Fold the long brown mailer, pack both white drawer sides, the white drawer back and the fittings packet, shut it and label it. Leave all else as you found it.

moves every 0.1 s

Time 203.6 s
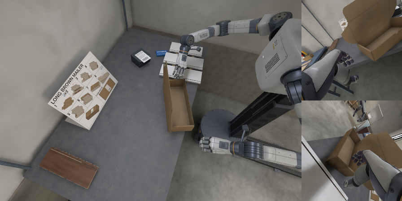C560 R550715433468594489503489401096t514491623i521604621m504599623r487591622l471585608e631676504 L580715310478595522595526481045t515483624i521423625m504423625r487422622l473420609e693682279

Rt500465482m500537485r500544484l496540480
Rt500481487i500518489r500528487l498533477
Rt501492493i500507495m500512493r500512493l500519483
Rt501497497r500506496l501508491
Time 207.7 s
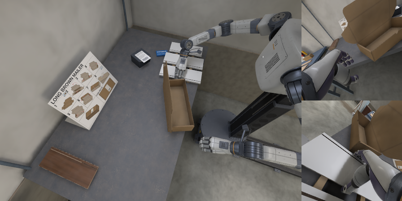C560 R562738451500600500474499403096t515486621i521611621m504611623r487611620l472604603e639679508 L580715310478595522595526481045t515483624i521423625m504423625r487422622l473420609e693682279

R500489500i500483505r501494502
R499481500t499527504
R500482500t498525504i500483505
R500489500t498523503i500484505
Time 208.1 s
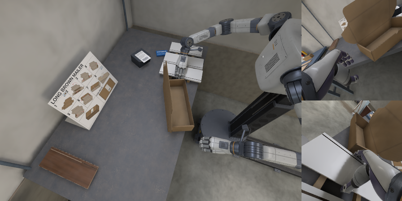C560 R562733451500600500474500403096t516486622i521612620m503611623r487611620l472604602e639677509 L579715310478595522595526481045t515483624i521423625m504423625r487422622l473420609e693682279

Rt498522503i500485505m501490502
Rt497520503i500486505
Rt496517503
R500489499500502500500t496515502
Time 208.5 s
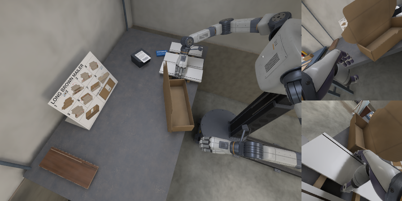C560 R562732451500600500474500403096t517486622i521613620m504612623r487611620l472604602e639677509 L579715310479595522595526481045t515483624i521423625m504423625r487422622l473420609e693682279

R500472499500504500500t496514502i500487504m501490501
R500463497500509501500t496513502i500489504m500491501e502484512
R501468493500514501500t496511502
R501477486500518501500t496512502i500488504
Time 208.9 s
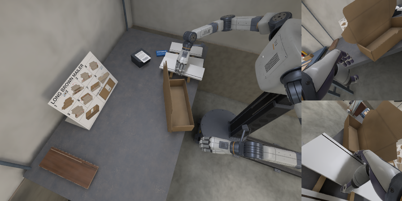C560 R562720450499600500463500407096t516485621i521613620m504611623r487611620l472604602e640672513 L579715310478595522595526481045t515483624i521423625m504423625r487422622l473420609e693682279

R500483481500519502500
R499488476500519502500t497514503
R499492474500519502500t497515503
R500496473500519502500t498516503m501492502
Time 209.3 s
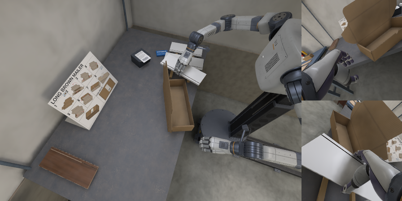C560 R561715441497600501439499421096t515485621i521612621m504610623r488610620l472604602e639672512 L579715310479595522595526481045t515483624i521423625m504423625r487422622l473420609e693682279

R500497473499519502500
R500497473499519502500
R499496473500519502500
R499497473500519502500
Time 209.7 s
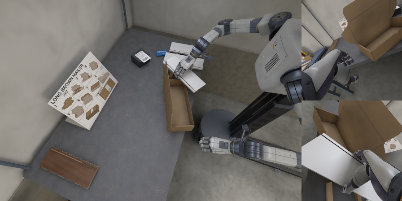C560 R561714430494600502420496441096t515485621i522612621m504611624r488611620l472604602e636678506 L579715310479595522595526481045t515483624i521423625m504423625r487422622l473420609e693682279

R498498473500519502500
R497498474500519502500t498514503
R496498473500519502500
R495498473500519502500
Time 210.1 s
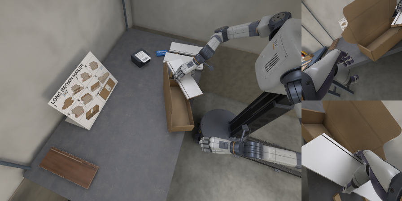C560 R559714419492600503406494465096t515485621i522612621m504611624r488610620l472604602e630685495 L579715310479595522595526481045t515483624i521423625m504423625r487422622l473420609e693682279

R495498473500519502500e482510464
R493498472500518501500
R491498470501516501500t499513502i499490503m500492501r500494502
R488499464501511501500
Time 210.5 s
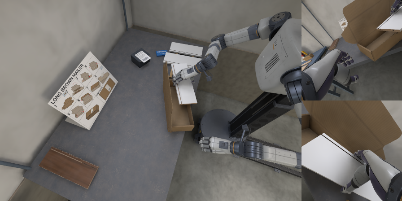C560 R556713408492600505401492491096t515485621i521612621m504611624r488610620l472604602e623689479 L579715310479595522595526481045t515483624i521423625m504423625r487422622l473420609e693682279

R484499456
R482502451500501501500t497514502i500489504m500491501r500493502
R482507449t497515502i500487504e484494453
R485518456t496516503m500490502r501492502e486490464
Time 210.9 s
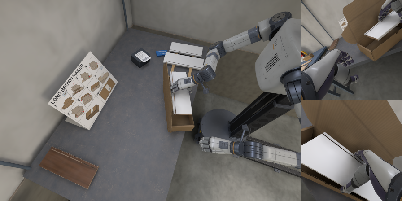C560 R549715388491599506400492495096t517486621i521613620m504611623r487611620l472604602e616688459 L579715310479595522595526481045t515483624i521423625m504423625r487422622l473420609e693682279

R489531468i500486505e487486479
R494539482500500499500t496517503m501490502e488486492
R497537493500500498500t496518503i500487504r501493502e490487499
R500533500500500497500t496518503m501491501e492488502
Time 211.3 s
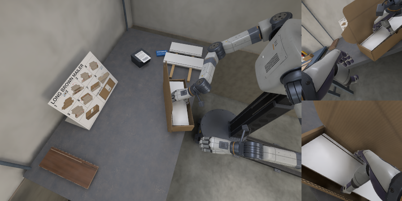C560 R546729379492599507400493495096t516485621i521612621m504610624r488610620l472604602e611683453 L579715310479595522595526481045t515483624i521423625m504423625r487422622l473420609e693682279

R501531501499500496500t496516503i500488504r500494502e497494500
R501525501499500496500m500492501
R501516500500499497500t496515503i500489504
R500508500500499498500r500493502
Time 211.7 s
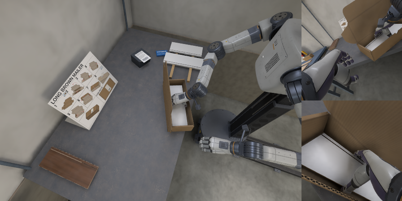C560 R546740379498600506400498495096t515485621i521612621m504610624r487610620l472604602e610682452 L579715310479595522595526481045t515483624i521423625m504423625r487422622l473420609e693682279

R500506500500500498500
R500505500t497514502i500489503
Rt498513502i500490503
Rr501493502
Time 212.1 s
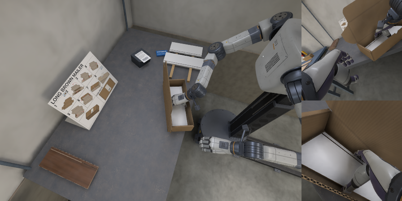C560 R546742379499600506400499495096t515485621i521612621m504611623r487610620l472604602e611682451 L580715310478595522595526481045t515483624i521423625m504423625r487422622l473420609e693682279

R500501501t497514503i500489504m501491502
Rt497516503i500487504m501490502r501492502
R500502501t498508502i500494502m500495501r500496501
Rt500501500i500500499m499500500r499500500
Rt500498499i500503499m500502499r500502499l500502499
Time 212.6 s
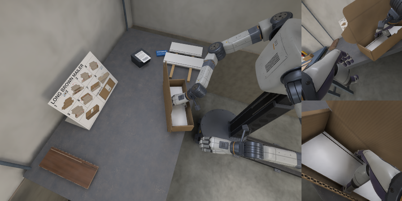C560 R546742379498600506400499495096t516484621i521613620m504611623r487611620l472604602e611683451 L580715310478595522595526481045t515483624i521423625m504423625r487422622l473420609e693682279

Ri500502499m500502499r500502499
hold
R499501500i500498501
hold
Rt499499499m500502499
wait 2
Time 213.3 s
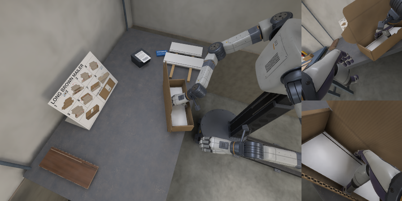C560 R546742379499600506400499495096t516483620i521613620m504612622r487613619l472606601e611683451 L580715310478595522595526481045t515483624i521423625m504423625r487422622l473420609e693682279

Rm499503499
R499489500i500499500
R499467500e487481508
R500449503m500503499e481469515
